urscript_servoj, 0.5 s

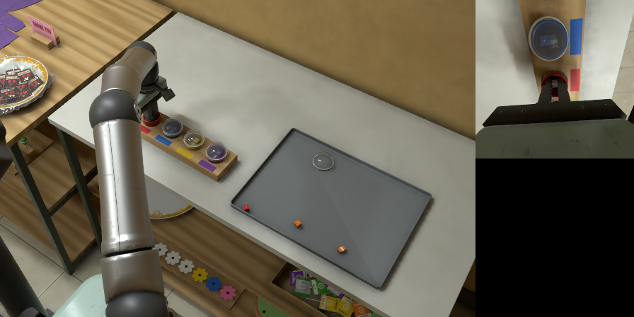R joints -45 60 -13 59 13 62 -55, 573 426 37, 0 0 -100, -100 4 0, 11. Torso joints 488. Base. Camera -213 -367 1181, 54 34 -77, 55 -84 1
servoj([-0.7851, 1.0527, -0.2322, 1.0240, 0.2243, 1.0848, -0.9638])
rq_move(230)
set_torso([0.488])
set_base([0.000, 0.000, 0.0000])

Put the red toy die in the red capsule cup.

servoj([-0.7873, 1.0507, -0.2309, 1.0356, 0.2240, 1.0757, -0.9632])
rq_move(195)
